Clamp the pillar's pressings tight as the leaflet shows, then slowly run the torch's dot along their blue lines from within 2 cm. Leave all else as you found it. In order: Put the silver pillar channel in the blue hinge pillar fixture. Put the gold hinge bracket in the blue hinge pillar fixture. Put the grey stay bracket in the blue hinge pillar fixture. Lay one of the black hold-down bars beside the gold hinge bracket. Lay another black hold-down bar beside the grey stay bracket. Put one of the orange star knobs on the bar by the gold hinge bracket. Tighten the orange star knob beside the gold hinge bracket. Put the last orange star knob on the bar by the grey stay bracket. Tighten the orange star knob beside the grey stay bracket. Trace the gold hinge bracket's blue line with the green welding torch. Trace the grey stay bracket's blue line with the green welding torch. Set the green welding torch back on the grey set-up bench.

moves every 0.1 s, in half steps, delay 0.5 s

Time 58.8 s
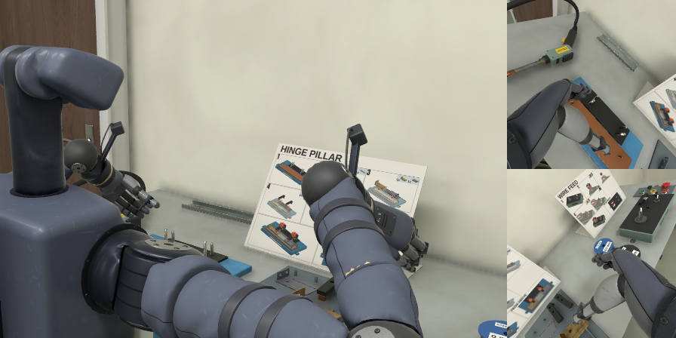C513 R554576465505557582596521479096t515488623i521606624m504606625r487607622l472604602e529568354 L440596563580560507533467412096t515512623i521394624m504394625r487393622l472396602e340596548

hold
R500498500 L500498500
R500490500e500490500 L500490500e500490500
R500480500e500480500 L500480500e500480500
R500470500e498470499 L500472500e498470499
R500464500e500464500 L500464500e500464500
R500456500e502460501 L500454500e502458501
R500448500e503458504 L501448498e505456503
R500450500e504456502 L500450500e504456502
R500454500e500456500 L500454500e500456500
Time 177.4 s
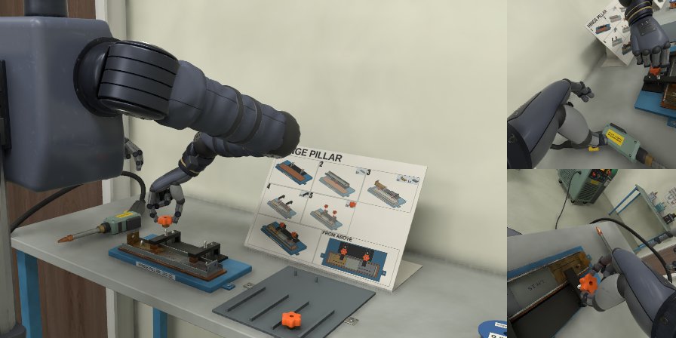C513 R446609578500600503401500511019t515524624i516571625m506545563r490543556l478542551e511543512 L409589622527596490406524478074t515498625i523409625m507409625r490460566l478461559e311516588

R500508500
R500508500
R500508500
R500508500
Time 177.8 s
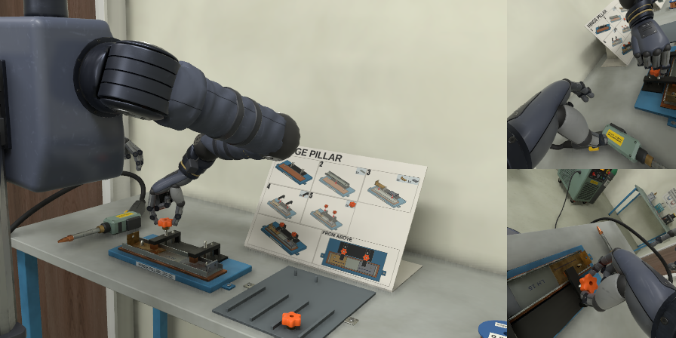C513 R446610578500600503401499511019t515524624i516571625m506545563r490543556l478542551e511544512 L409589622527596490406524478074t515498625i523409625m507409625r490460566l478461559e311516588

R498508499
R498508499
R500504500
hold
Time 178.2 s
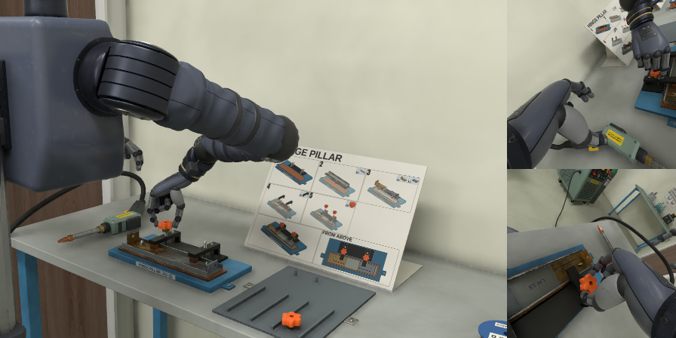C513 R446612578500600503401499511019t515524624i516571625m506545563r490543556l478542551e510545512 L409589622527596491406524478074t515498625i523409625m507409625r490460566l478461559e311516588

R500500500
hold
hold
hold
hold
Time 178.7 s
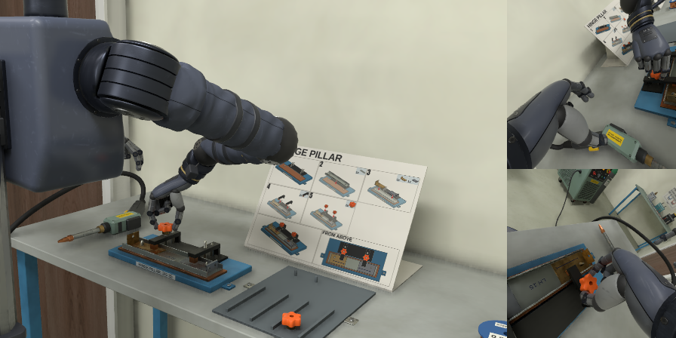C513 R446613578500600504401499511019t515524624i516570625m506545563r490543556l478542551e510545512 L409589622527596491406524478074t515498625i523409625m507409625r490460566l478461559e311516588

hold
Rt501510498i501491498
Rt500501500i500499500
Rt500499500i500501500
Rt500497500i500502500
Rt500497500i500503500
Rt500493500i500507500m500499502r500499502l500499501
Rt500489500i500511500m500498506r500498504l500498504
Rm500498507r500497505l501497504
Rm500499507r500499506l501499505
Rm500500505
Rm500500504r500500504l500500503
hold
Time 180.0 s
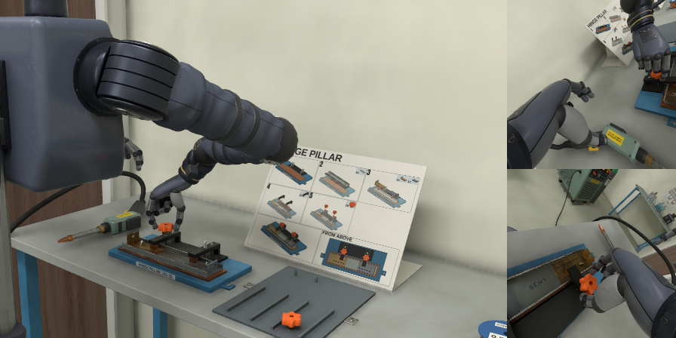C513 R446613578500600503401499511029t515517624i516577625m506545564r490542557l478541551e510545512 L409589623527596490406524478074t515498625i523409625m507409625r490460566l478461559e311516588

Rr500500502l500500502
Rr500500501
hold
hold
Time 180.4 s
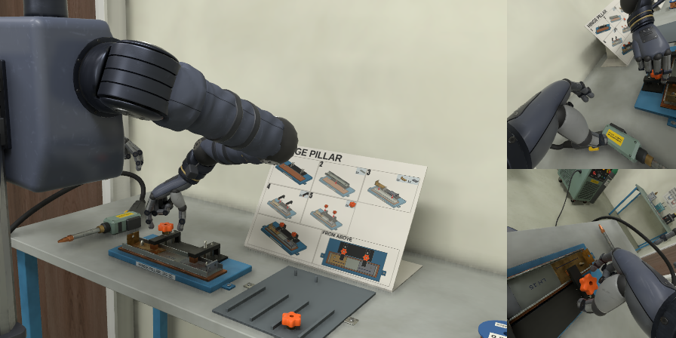C513 R446613578500600503401499511039t515510624i516584625m506543572r490541563l479540557e510545512 L409589622527596491406524478074t515498625i523409625m507409625r490460566l478461559e311516588

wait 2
R502500492498500499500
R506498476494500499500
R515498470494500499500
R528500472
R531500482
R524500501
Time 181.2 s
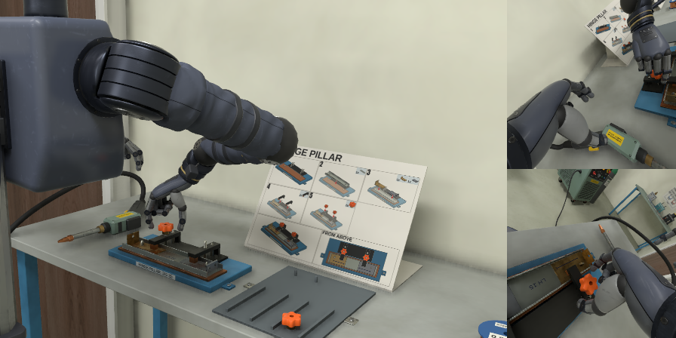C513 R446613578500600503401499511039t515509624i516584625m506543574r490540566l478540559e510545512 L409589622527596490406524478074t515498625i523409625m507409625r490460566l478461559e311516588

R509500518
R492500534
R492500546i498499500
R513500549
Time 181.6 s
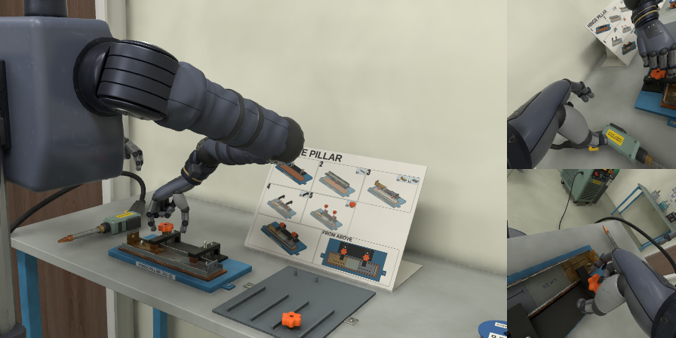C513 R451613572500600500401500511039t515509624i516584625m506543574r490540566l478540559e515545507 L409589622527596490406524478074t515498625i523409625m507409625r490460566l478461559e311516588

R533500537i497495500
R547502517i498492500e504492502
R547502491i499491500
R539500468i501490500
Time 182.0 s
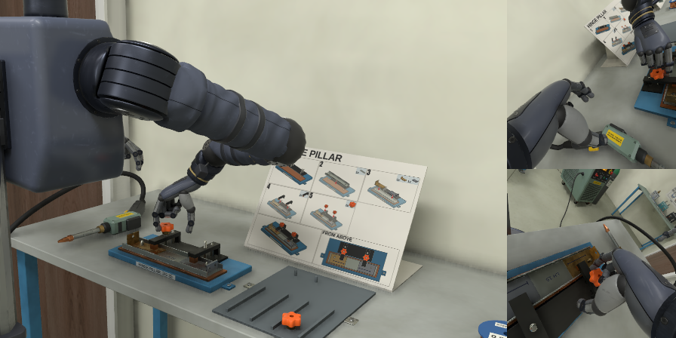C513 R451613576500600500401500510041t515509624i517587625m506543574r490540566l478540559e511546511 L409589622527596491406524478074t515498625i523409625m507409625r490460566l478461559e311516588

R517502455498498499500i503492500
R490502450
R469500464i502501501
R455502486i501504501
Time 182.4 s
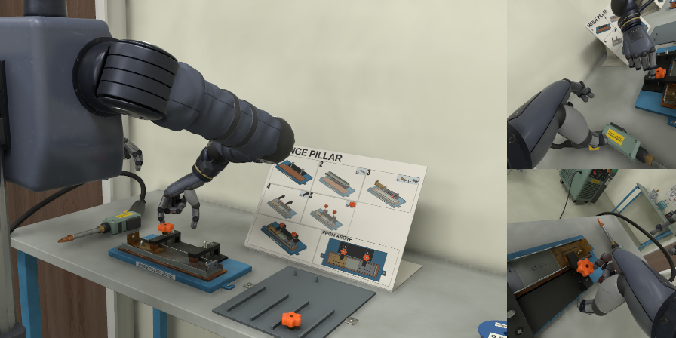C513 R457613583500600500401500511041t515509624i512589625m506543574r490540566l478540559e511545512 L409590623527596490406524478074t515498625i523409625m507409625r490460566l478461559e311516588

R454502510i500506501
R464502531i499512501e472498533
R484500548i498514500
R510498559i496513499
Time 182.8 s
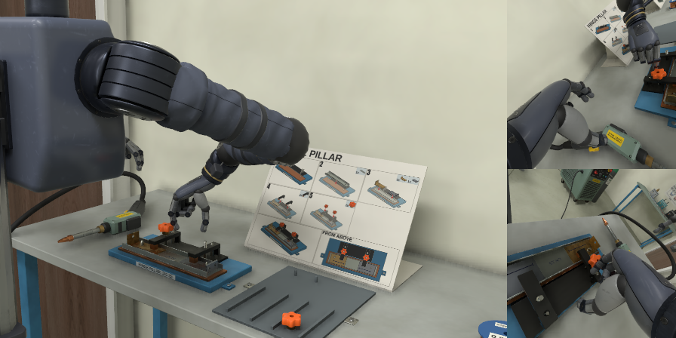C513 R459613574500600500401500511035t515509624i515577625m506543574r490540566l478540559e516545506 L410589622527596491406524478074t515498625i523409625m507409625r490460566l478461559e311516588

R532502543i496502499
R546502519i497497500
R547500491i498495500
R537500467i500492501
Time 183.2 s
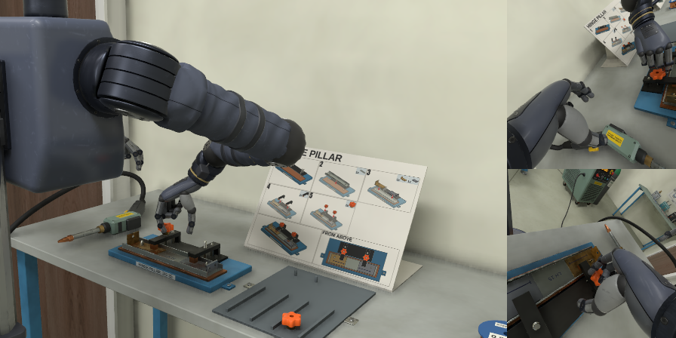C513 R451613575500600499400500509038t515510624i519582626m506543574r490540566l478540559e511545511 L409589622527596491406524478074t515498625i523409625m507409625r490460566l478461559e311516588

R517500455i503490501
R488502444i503492501e526496471
R465502458e514494487
R453502483i502504500
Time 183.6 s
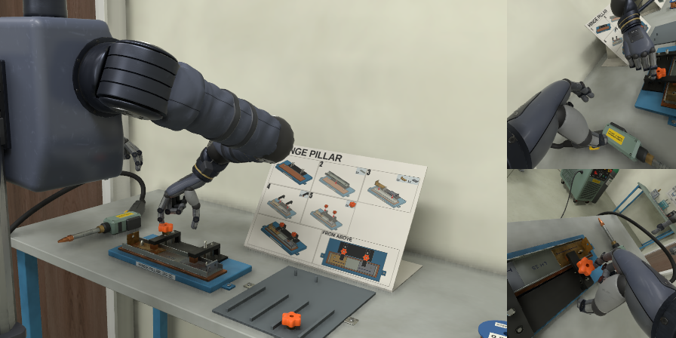C513 R457613583500600499401500511044t515509624i513593624m506543574r490540566l478540559e510545512 L409590623527596490406524477074t515498625i523409625m507409625r490460566l478461559e311516588

R451502509i501507500
R461502532i500511500
R480502548i498514500
R507500557i495515500
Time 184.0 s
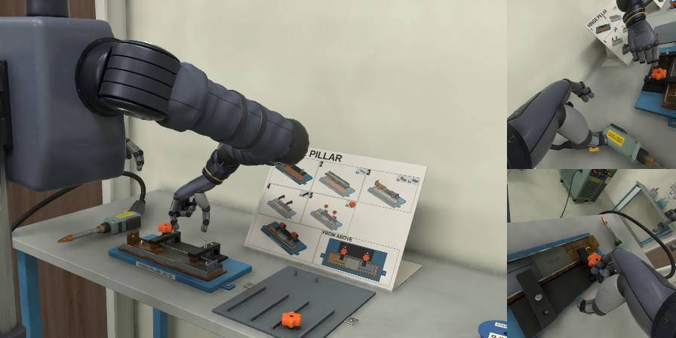C513 R460613574500600500401500512036t515509624i514578625m506543574r490540566l478540559e516544506 L410589622527596491406524478074t515498625i523409625m507409625r490460566l478461559e311516588

R531502545
R545500521i497497500
R547500492i498494500
R537500467i500492501
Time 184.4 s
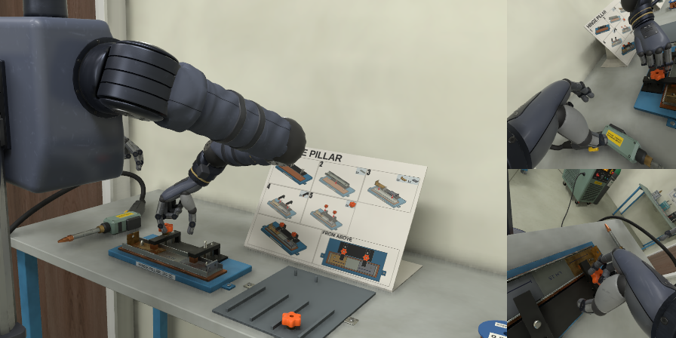C513 R451613575500600499400500509037t515510624i520581625m506543574r490540566l478540559e511546511 L409589622527596491406524478074t515498625i523409625m507409625r490460566l478461559e311516588

R515500454i503489501e533494465
R488502444i503492501e527494473
R465502458i502499500
R451502482i502503501
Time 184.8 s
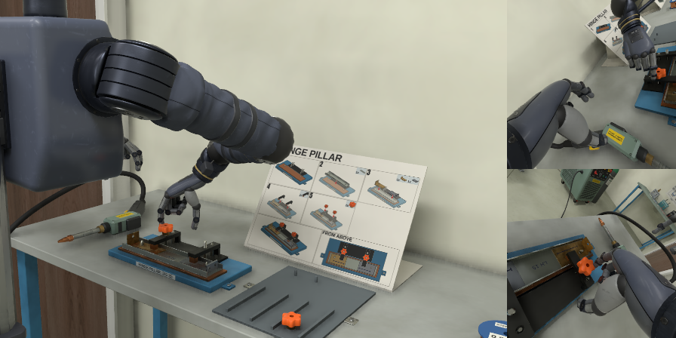C513 R457614583500600499401500510044t515510624i513594624m506543574r490540566l478540559e510546512 L409590623527596490406524477074t515498625i523409625m507409625r490460566l478461559e311516588

R449502508i501507501
R459502531i500512501
R482500549i498515500
R507500557i497514499
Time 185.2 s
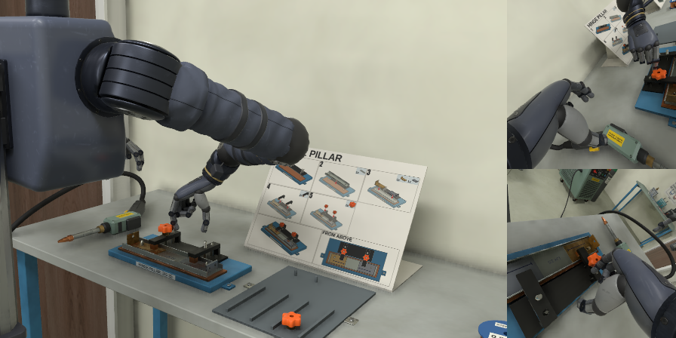C513 R460614574500600500401500512036t515509624i514578625m506543574r490540566l478540559e516545506 L410589622527596490406524478074t515498625i523409625m507409625r490460566l478461559e311516588

R529502544i497502499
R545502518i497497500
R546500490i497494500
R537498467i498490501e532492472
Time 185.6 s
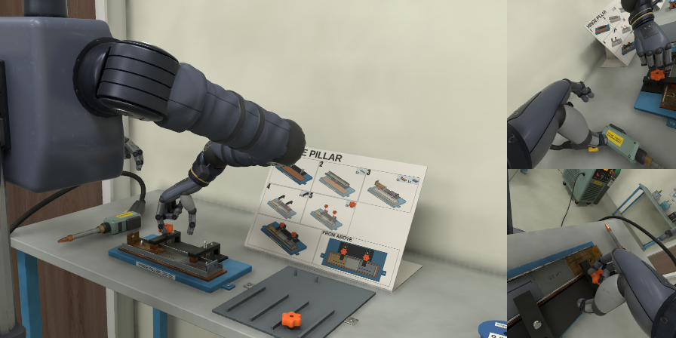C513 R451614575500600499400500509038t515510624i520582626m506543574r490540566l478540559e510546511 L409589622527596491406524478074t515498625i523409625m507409625r490460566l478461559e311516588

R517500455i502488501e533490470
R489502443i503490501
R466504453i502497500
R451500482i502502500
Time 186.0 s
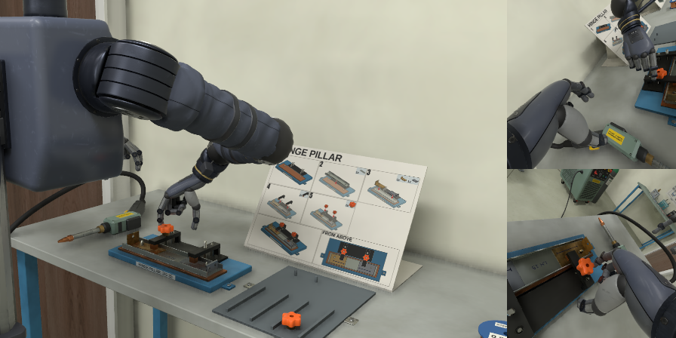C513 R457614583500600499401500511045t515509624i513596624m506543574r490540566l478540559e510546512 L409590623527596490406524477074t515498625i523409625m507409625r490460566l478461559e311516588

R449502508i501506500
R459502533i500510501
R479502550i498515501
R505500561i497519501
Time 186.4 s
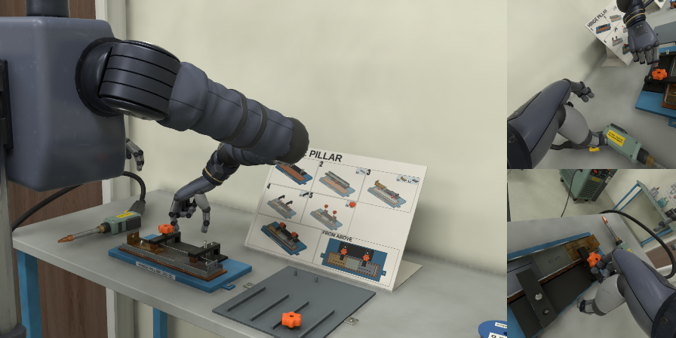C513 R460614574500600500401500512036t515509624i514578625m506543574r490540566l478540559e516545506 L410589623527596490406524478074t515498625i523409625m507409625r490460566l478461559e311516588

R529502553i495508499
R546502524i497498500
R547500491i496495500e522492484
R538498465i498492501e532492472
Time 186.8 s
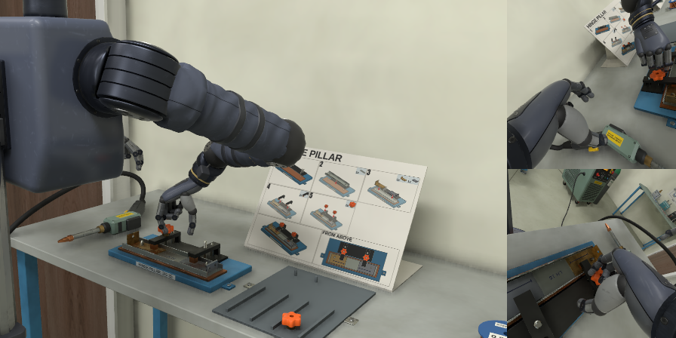C513 R452614574500600498400500509034t515510624i521574625m506543574r490540566l478540559e510546511 L409589622527596491406524478074t515498625i523409625m507409625r490460566l478461559e311516588

R525498452i501490501e534496464
R508502450i502491501e528500467
R491502455i502494500
R476498463i502499500
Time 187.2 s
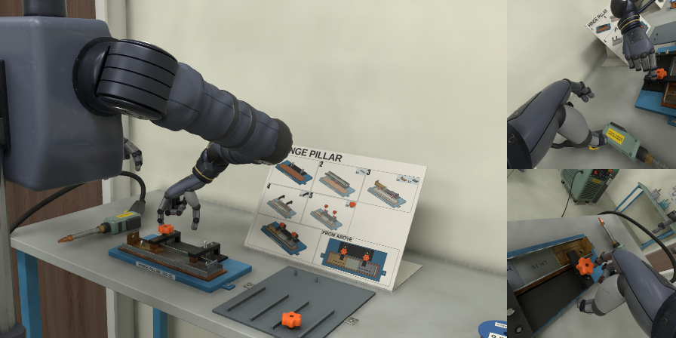C513 R457614583500600499401500511044t515509624i514594624m506543574r490540566l478540559e510546512 L409590623527596490406524477074t515498625i523409625m507409625r490460566l478461559e311516588

R459500475
R443502493i501502500
R439500518
R448500545e455500549
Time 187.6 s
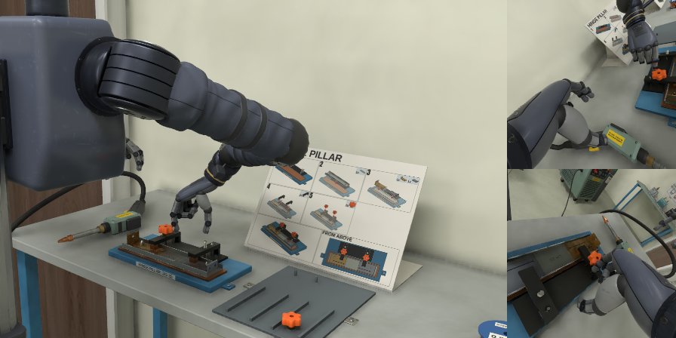C513 R462614575500600500401500511039t515509624i513584625m506543574r490540566l478540559e516545505 L409589623527596490406524478074t515498625i523409625m507409625r490460566l478461559e311516588

R463500551e457498545
R483500529
hold
hold
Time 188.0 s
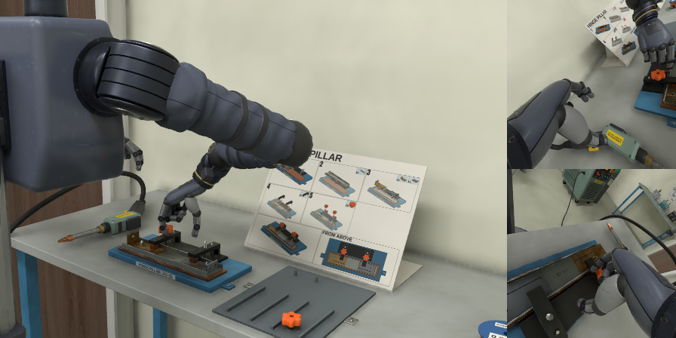C513 R452614571500600500401500511039t515510624i515584625m506543574r490540566l478540559e514546507 L409589622527596490406524478074t515498625i523409625m507409625r490460566l478461559e311516588

hold
hold
R497502501502474501500t500503500i500496500
R497502501502452501500t500505500i500495500
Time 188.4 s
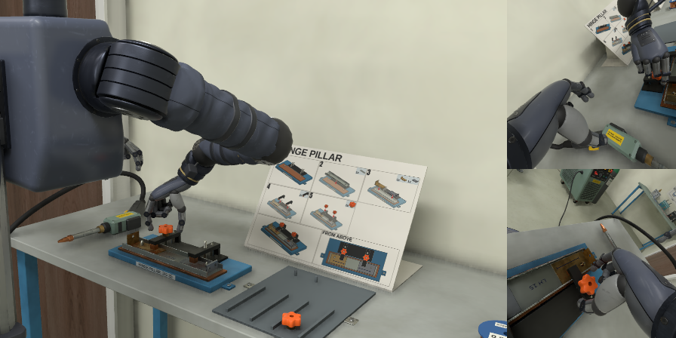C513 R446614579501600499401501511039t515510624i515584625m506543574r490540566l478540559e508546514 L409590623527596490406524478074t515498625i523409625m507409625r490460566l478461559e311516588

R498500499500464500500i500495500
Rt500504500i500496500
Rt499500500i500499500
Rt500505500i500494500m500500499r500500499
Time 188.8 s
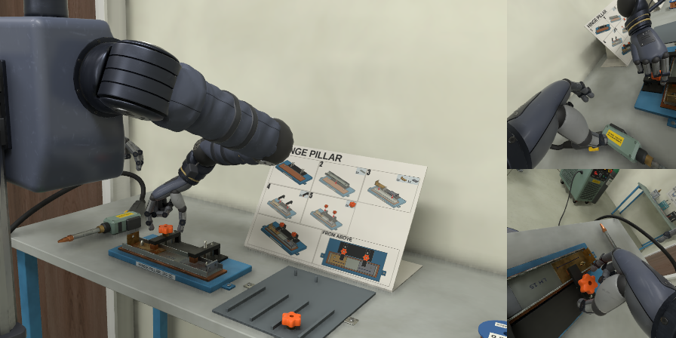C513 R446614579500600500400500508039t515510624i515584625m506543574r490540566l478540559e506546515 L409589622527596491406524478074t515498625i523409625m507409625r490460566l478461559e311516588

Rt500502500i500499500m500501500r500500501
Rt500505500i500495500r499500500
Rt500504500i500495500m500500501r500500501
Rt500504500i500495500
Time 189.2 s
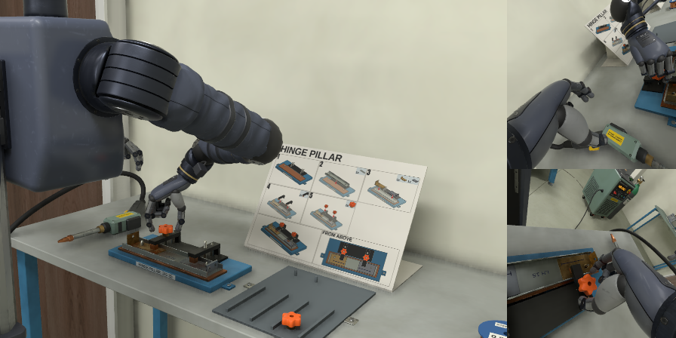C513 R446614579500600500401500487031t515515624i515578625m506543574r490540566l478540559e503547517 L409589623527596490406524478074t515498625i523409625m507409625r490460566l478461559e311516588

Rt500501500i500495500
Rt500499500i500495500
R500500500t500505499i500495499
Rt502517497i502484496m500500497r500500497l501500498
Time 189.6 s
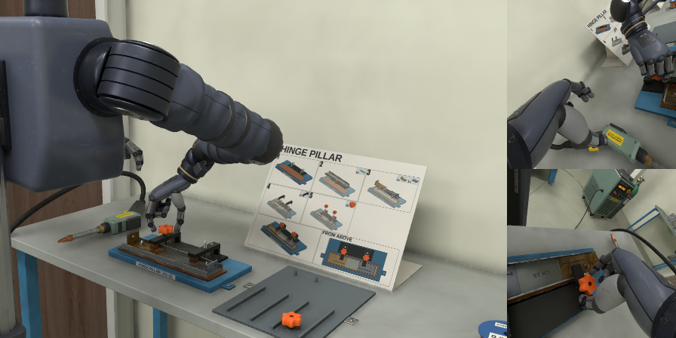C513 R446614579500600500401500487025t515518624i515574625m506544574r490540566l478540559e503547517 L409589623527596490406524478074t515498625i523409625m507409625r490460566l478461559e311516588

Rt503528492i504474491
Rt503531490i504471489m500500497r500500497l501500497
Rt503532490i504470488m500500497r500500497
Rt503527492i505473490m500500497r500500497l500500498
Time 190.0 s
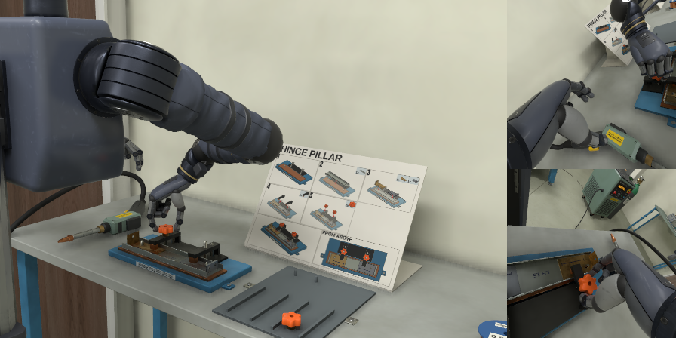C513 R446614579500600500401500487023t515519624i515570626m506543574r490540566l478540559e503547517 L409589622527596491406524478074t515498625i523409625m507409625r490460566l478461559e311516588

Rt503524493i504476492m500500497r500500497l500500498
Rt502516497i502484496m500500497r500500497l500500498
Rt502517496i502483495m500500497l500501498
Rt501514497i502486496m500500497r500501497l500501498
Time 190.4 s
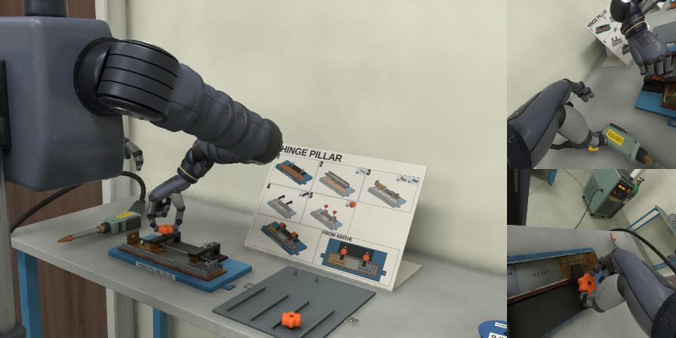C513 R446615579500600500401500487018t514523624i514568625m506543571r490540563l479540557e503547517 L409589623527596490406524478074t515498625i523409625m507409625r490460566l478461559e311516588

R500500500500504500500m500500497l500501498
R500500500500522500500m500501498l500501498
R501500498500542500500t502515497m500501498r499501499e532496476
R501500498502550501500t503518496i503483496m500501499l500501499
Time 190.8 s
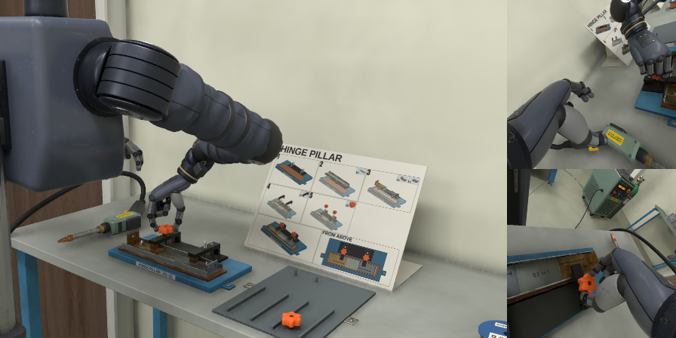C513 R446614579500600500401500487019t514522624i515569625m506543567r491540560l479540554e503547517 L409589623527596490406524478074t515498625i523409625m507409625r490460566l478461559e311516588

R502500501502552501500t506522495i503480495m500501499r499501499
R502500501500552500500t508524494i503478493r500502499
R502500501500554500500t510527492i502475491
R502500501500554500500t512530491i502472489e524474488
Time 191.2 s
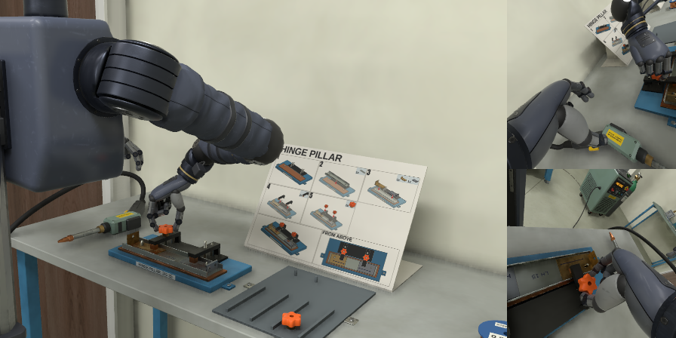C513 R446615579500600500400500499020t513521624i515568625m506544564r491541557l478541551e506546515 L409589623527596490406524478074t515498625i523409625m507409625r490460566l478461559e311516588

R502500501500550500500t514531490i503472489
R503500499500540500500
R503498499500528500500t515532490
R498500495499520502500i497470487
